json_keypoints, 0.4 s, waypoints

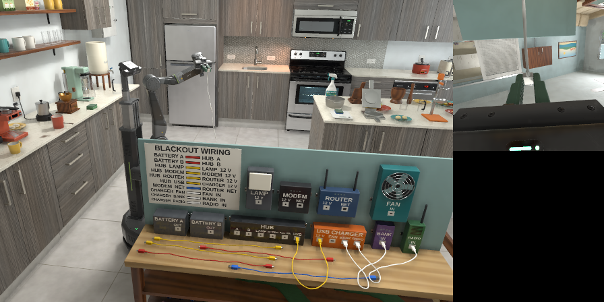R 423 0 591, 55 -82 -17, 83 56 0, 16. Base. Camera 1033 -2117 983, -20 90 -40, 97 23 2
{"arm": {"points": [356.9, 97.7, 611.0, 408.0, -10.4, 590.7, 437.8, 9.6, 590.7]}, "base": [0.0, 0.0, 0.000]}

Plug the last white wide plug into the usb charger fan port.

{"arm": {"points": [355.3, 96.6, 611.5, 413.1, -7.0, 591.2, 429.7, 4.1, 591.2]}, "base": [-63.6, -89.8, 0.202]}
